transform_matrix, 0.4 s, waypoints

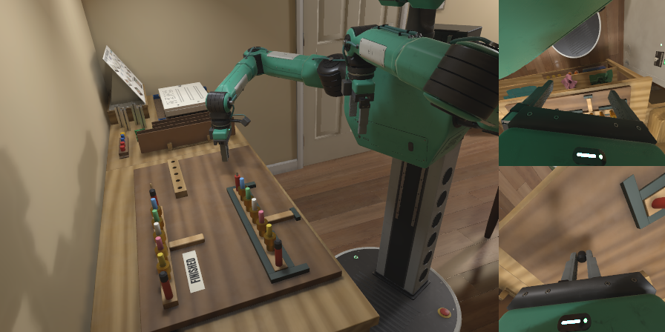R 411 -472 85, 1 0 -100, 71 71 1, 18. L 247 -37 294, -1 0 -100, 67 74 -1, 110. Base. Camera 1007 483 678, -51 -70 -50, -78 62 -8
right matrix: -0.709 0.705 0.009 0.411 0.705 0.709 0.002 -0.472 -0.005 0.008 -1.000 0.085; gripper: 0.018
left matrix: -0.744 0.668 -0.009 0.247 0.668 0.744 -0.002 -0.037 0.005 -0.007 -1.000 0.294; gripper: 0.110
base: 0.000 0.000 0.000

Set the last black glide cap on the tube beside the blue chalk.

right matrix: -0.782 0.623 0.006 0.452 0.623 0.782 0.000 -0.374 -0.005 0.004 -1.000 0.135; gripper: 0.012
left matrix: -0.744 0.668 -0.010 0.247 0.668 0.744 -0.003 -0.038 0.005 -0.009 -1.000 0.294
